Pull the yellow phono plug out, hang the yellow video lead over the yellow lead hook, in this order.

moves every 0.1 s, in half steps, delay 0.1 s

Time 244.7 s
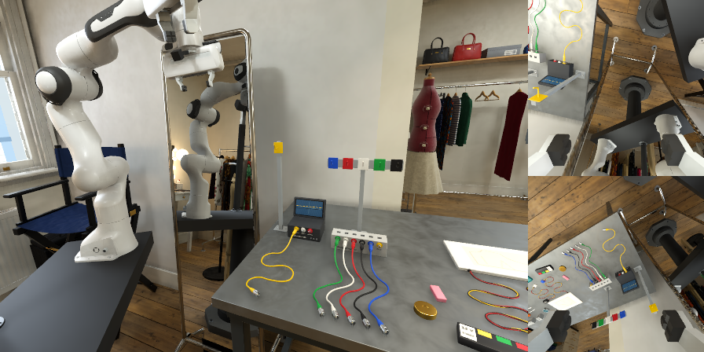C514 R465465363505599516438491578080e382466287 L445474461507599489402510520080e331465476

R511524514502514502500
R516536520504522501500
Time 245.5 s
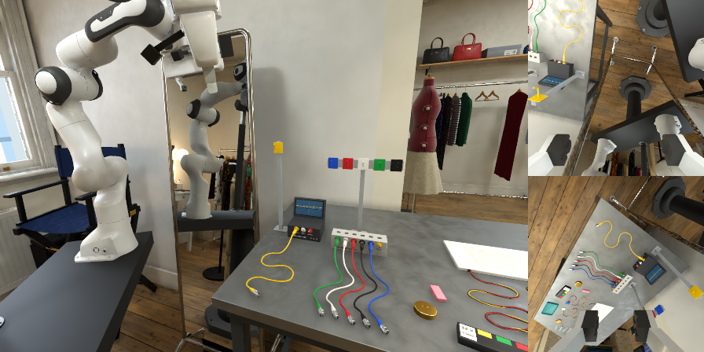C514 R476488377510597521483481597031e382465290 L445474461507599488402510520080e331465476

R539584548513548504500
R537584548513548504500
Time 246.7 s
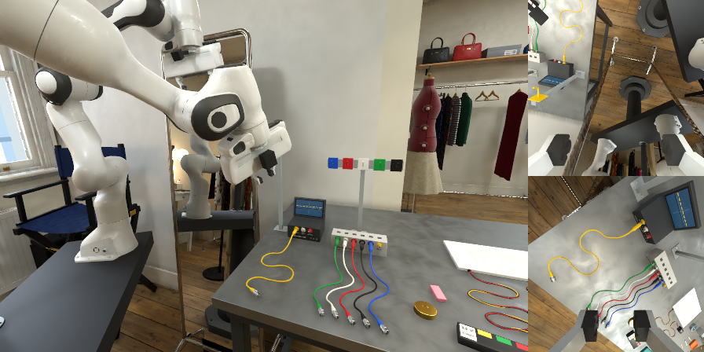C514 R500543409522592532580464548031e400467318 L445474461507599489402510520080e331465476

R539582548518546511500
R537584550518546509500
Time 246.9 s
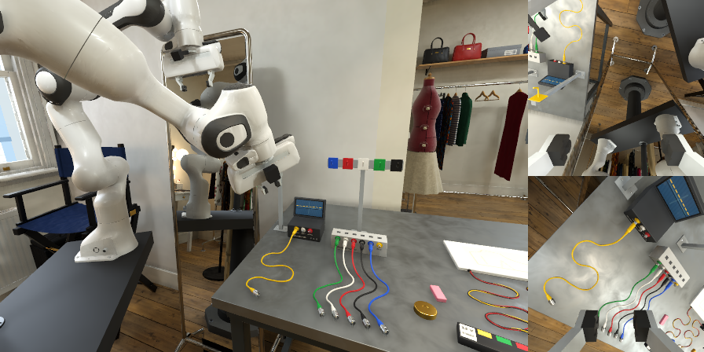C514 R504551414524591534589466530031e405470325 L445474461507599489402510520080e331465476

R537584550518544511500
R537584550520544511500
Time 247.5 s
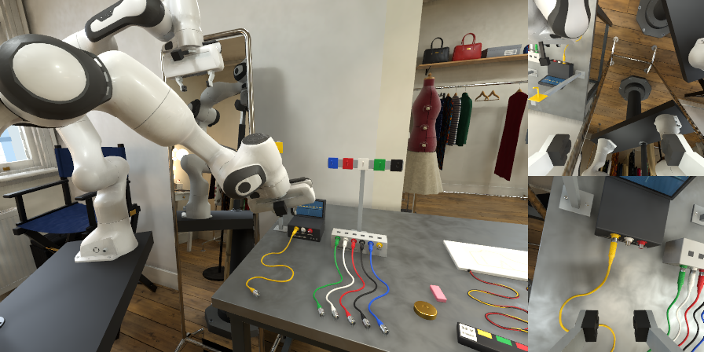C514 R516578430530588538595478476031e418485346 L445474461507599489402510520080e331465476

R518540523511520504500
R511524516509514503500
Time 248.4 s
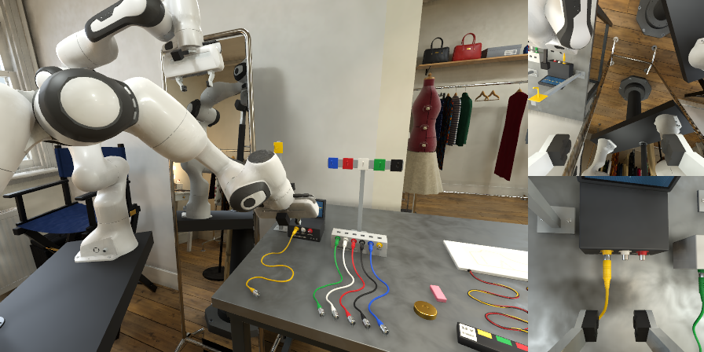C514 R520586435532586540591485461031e423494353 L445474461507599489402510520080e331465476

R505526517
R506536525
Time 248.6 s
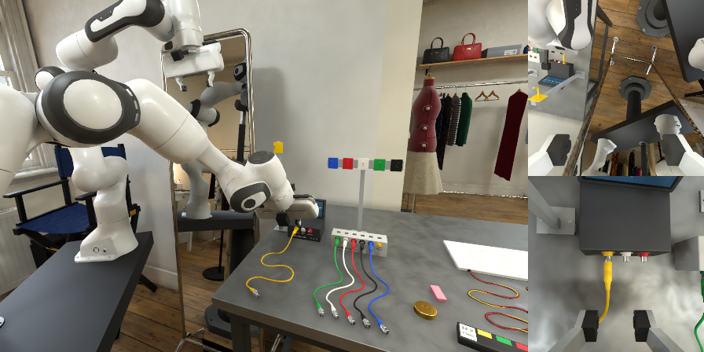C514 R520588436532586540591485461031e424495354 L445474461507599489402510520080e331465476

R509544527
R509544527
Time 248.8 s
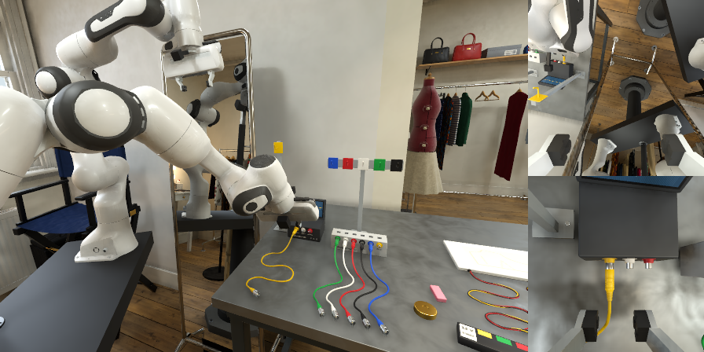C514 R521591439532586540591485461031e425499356 L445474461507599489402510520080e331465476

R510536521
R507528515
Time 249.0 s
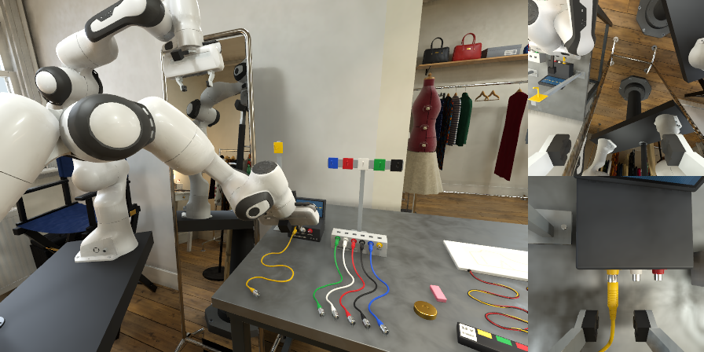C514 R522596441532586540591485461031e427503358 L445474461507599489402510520080e331465476

R505516507
R503510506
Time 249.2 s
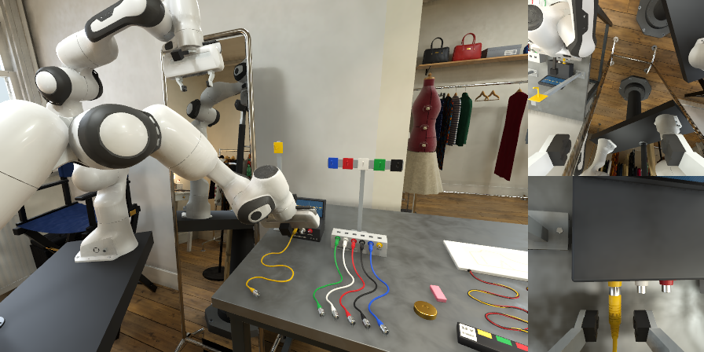C514 R523600443532586540591485461031e428506360 L445474461507599489402510520080e331465476

hold
R500502500
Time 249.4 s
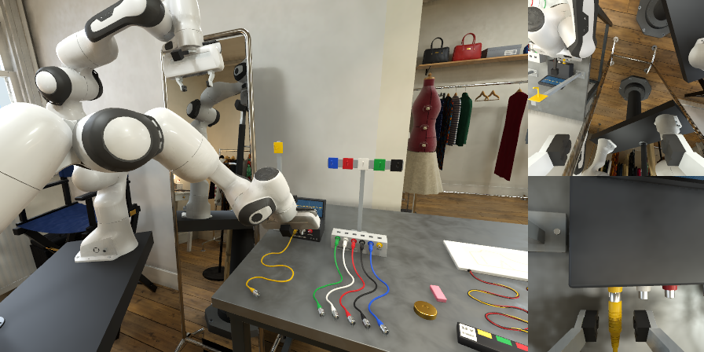C514 R523601444532586540591485461031e428508360 L445474461507599489402510520080e331465476

hold
hold
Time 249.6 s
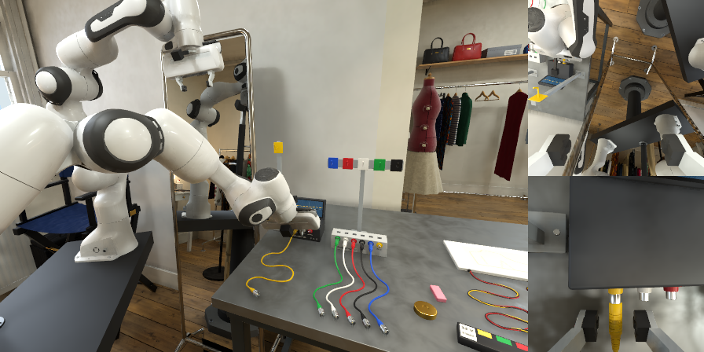C514 R523601444532586540591485461031e428508360 L445474461507599489402510520080e331465476

R500500500500500500470
hold
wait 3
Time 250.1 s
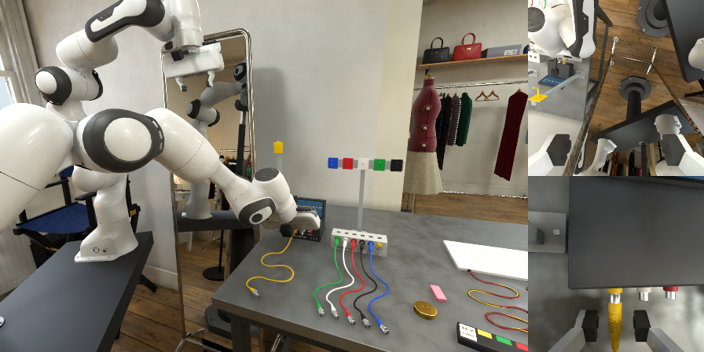C514 R523601444532586540591485461031e429508360 L445474461507599489402510520080e331465476

hold
hold
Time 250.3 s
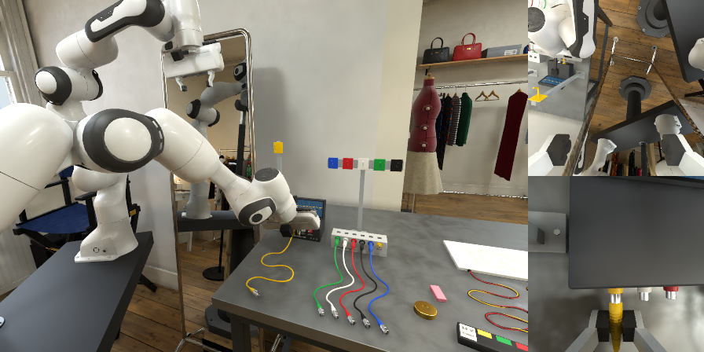C514 R523601444532586540591485461011e429508360 L445474461507599488402510520080e331465476

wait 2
R500500498
R499500494
R496500489
R493500481
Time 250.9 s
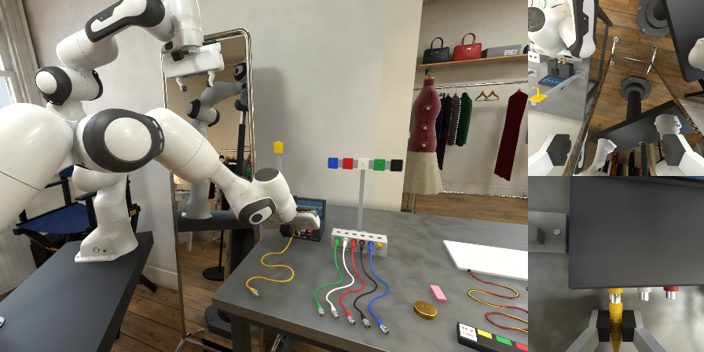C514 R523601444532586540591484461010e428508360 L445474461507599488402510520080e331465476

R490500475
R489502473498500502500
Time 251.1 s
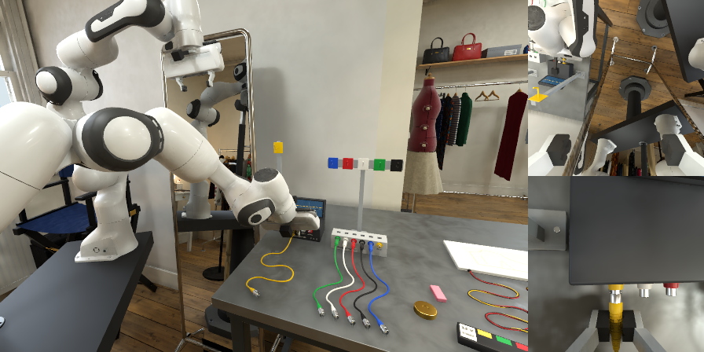C514 R523601443532586540591484461010e428507360 L445474461507599488402510520080e331465476

R492506479497500505500
R491510485497500509500
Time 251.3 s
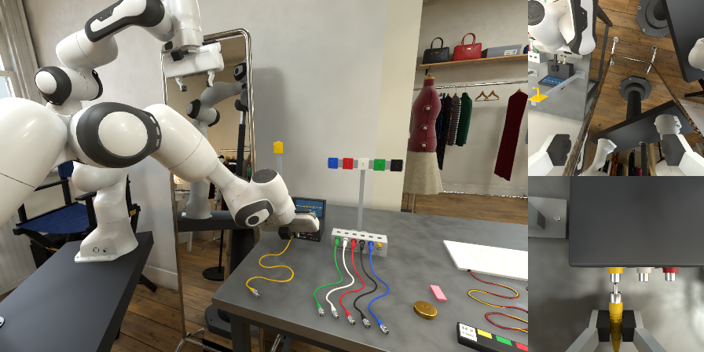C514 R522601440532586540591485461010e428504358 L445474460507599488402510520080e331465476

R494514489496500513500
R496520489495500517500
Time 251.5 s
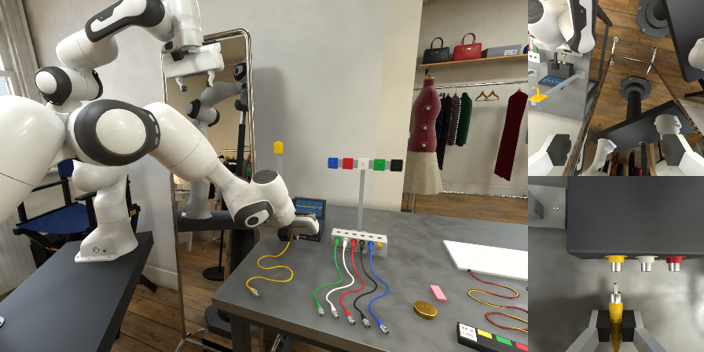C514 R520602438529587539591487461010e429504357 L445474461507599488402510520080e331465476

R495524493493500519500
R497518494495502517500
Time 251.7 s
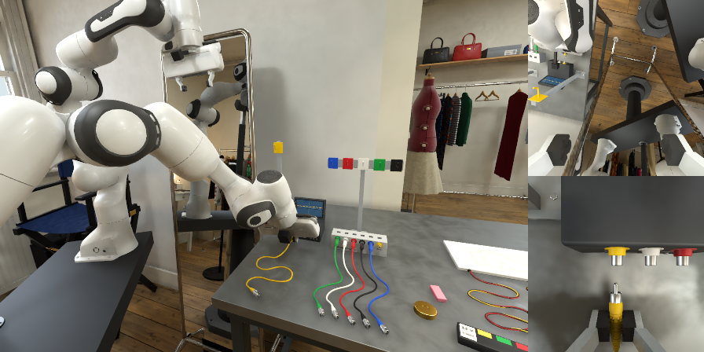C514 R520604437524590537592492461010e429504357 L445474461507599488402510520080e331465476

R498512498496502511500
R498508498497500507500
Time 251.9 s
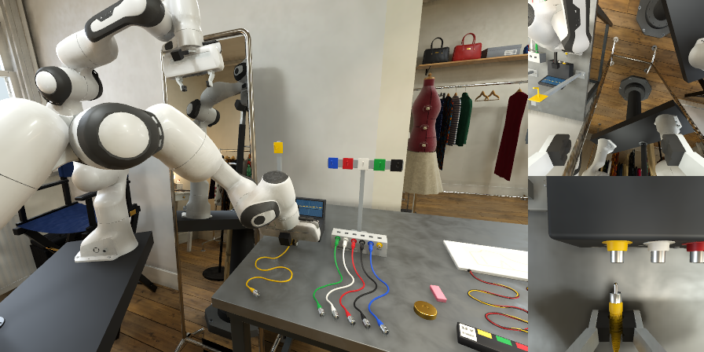C514 R520607436518592535592497461010e430505357 L445474461507599489402510520080e331465476

R498506498
hold
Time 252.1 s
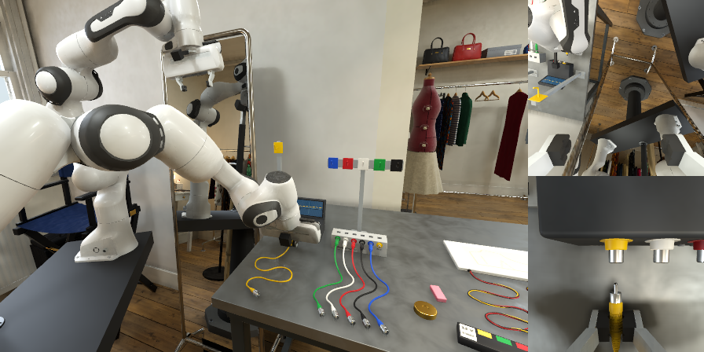C514 R519608436515593534592499461010e431506357 L445474461507599489402510520080e331465476

hold
hold
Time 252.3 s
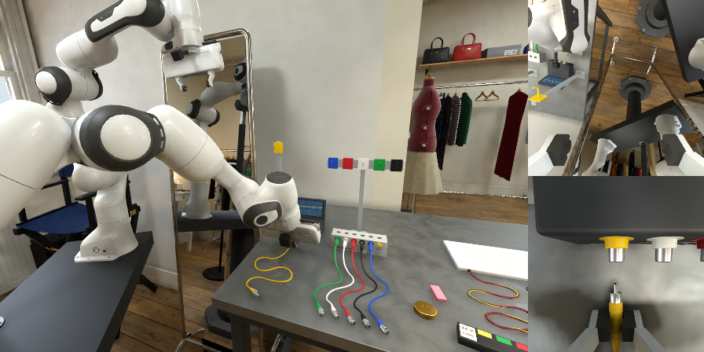C514 R519608436515593534592500461010e431506357 L445474461507599489402510520080e331465476

R500498500500500500514
hold
R500500500
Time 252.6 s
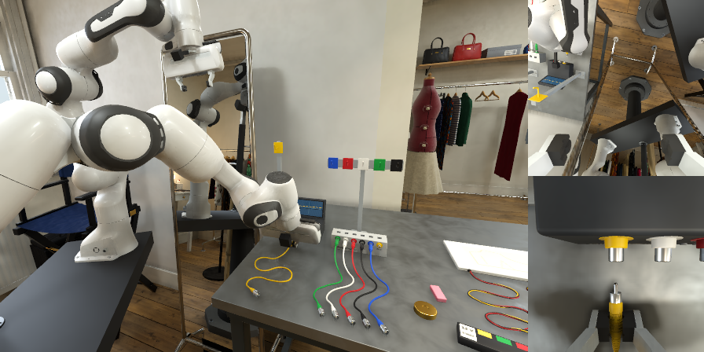C514 R519608436515593534592500461010e431506357 L445474461507599489402510520080e331465476

hold
hold
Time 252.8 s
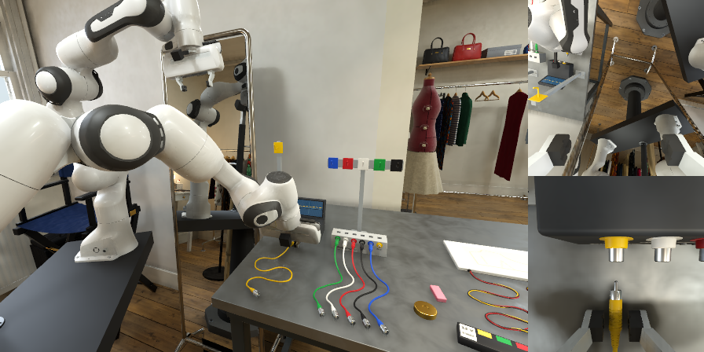C514 R519608436515593534592500461024e431506357 L445474461507599489402510520080e331465476

hold
R500496500
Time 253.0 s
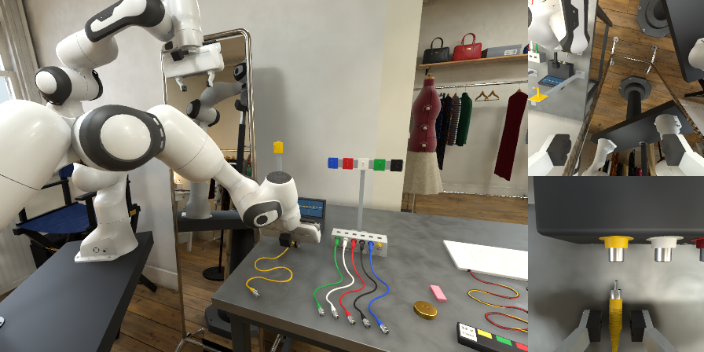C514 R519608436515593534592500461024e431506357 L445474461507599489402510520080e331465476

R500490498500502500500
R497480494500506500500
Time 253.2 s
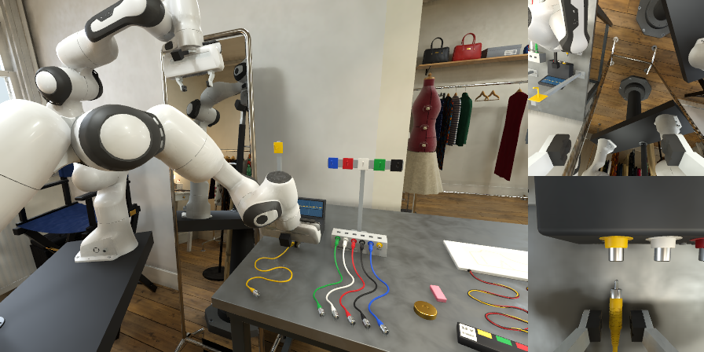C514 R519607436515593534592500461024e431506357 L445474461507599489402510520080e331465476

R492472489500510500500
R486468480502516500500e471468497
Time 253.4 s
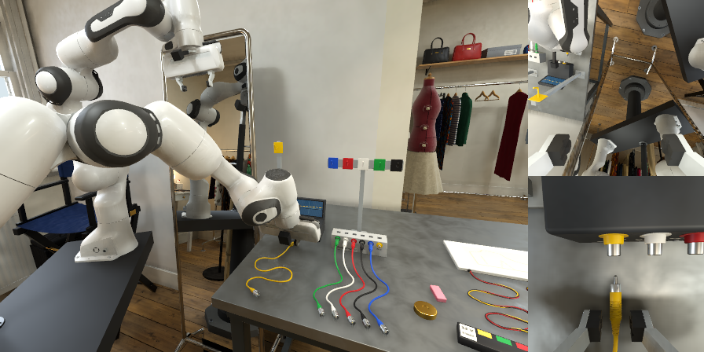C514 R519605435516593534591500458024e430504357 L445474461507599488402510520080e331465476

R483470472502522500500
R480478465500528500500
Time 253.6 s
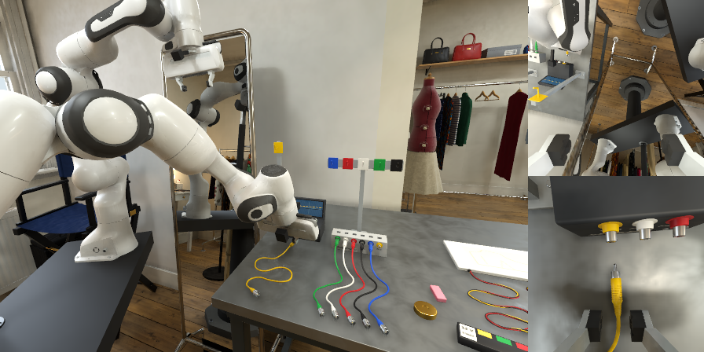C514 R517601432519592534587500451024e427501356 L445474461507599488402509520080e331465476

R479488459500534500500
R474494458500536498500
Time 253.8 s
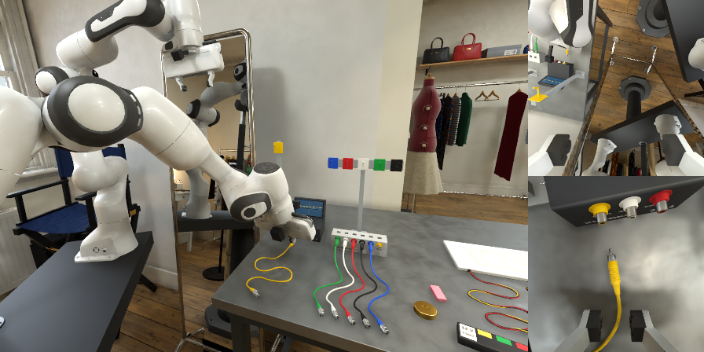C514 R515599428522592532581500442024e423497355 L445474461507599488402509520080e331465476

R472494456500536498500
R474494456500536500500
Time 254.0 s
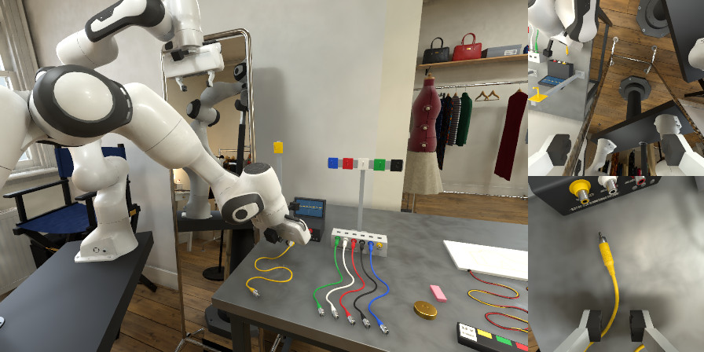C514 R512598423527592529572500431024e419493355 L445474461507599488402509520080e331465476

R476496455498536500500
R474496456498536500500
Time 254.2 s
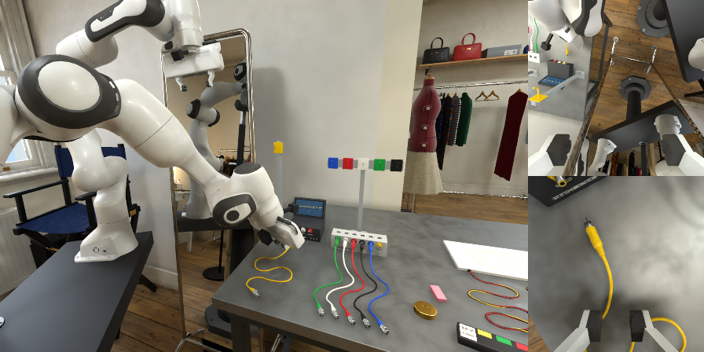C514 R509597418531592525562500421024e415490355 L445474461507599488402509520080e331465476

R472496456500536498500
R476494457500534498500
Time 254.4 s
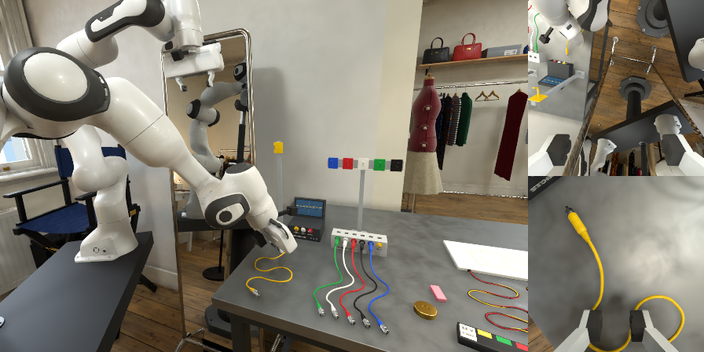C514 R506597414534592520550500414024e410488355 L445474461507599488402509520080e331465476

R477498463498530500500
R483496472500524500500
